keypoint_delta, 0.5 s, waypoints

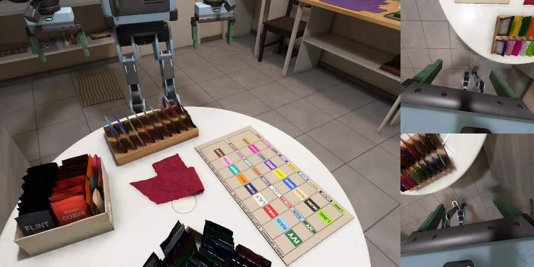R -403 304 698, 0 100 0, -95 0 -30, 110. L 41 314 817, 0 100 0, -95 0 -30, 110. Base. Camera 570, 0 66 75, 100 0 0

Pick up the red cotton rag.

R500500500 L500500500 B533580436
